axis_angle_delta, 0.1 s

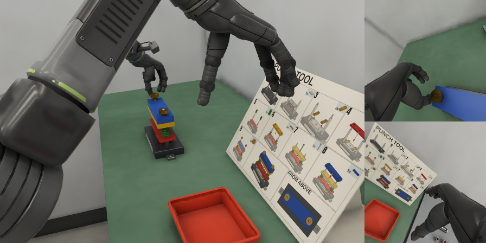R 613 -247 328, 0 0 -100, 100 0 0, 96, tips 15 -12 123, 21 106 124, 4 106 125, -13 107 122, -28 104 102. L 587 376 147, 0 1 -100, -77 -64 -1, 35, tips 13 -23 124, 23 -73 125, 6 -73 126, -10 -40 66, -21 -39 59. Base. Camera 423 -657 483, 21 89 -40, 96 -26 -7

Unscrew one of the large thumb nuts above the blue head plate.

right position: 0.1 0.0 -0.1; rotation: 0.40 0.92 -0.03 0.1
left position: -0.5 -1.6 -0.1; rotation: 0.26 0.95 -0.18 0.1; gripper: 3.9; thumb: 0.1 0.4 0.1; index: 0.0 0.0 0.0; middle: 0.0 0.0 0.0; ring: 0.0 0.0 0.0; little: 0.0 0.0 -0.1
base: 0.0 0.0 0.0
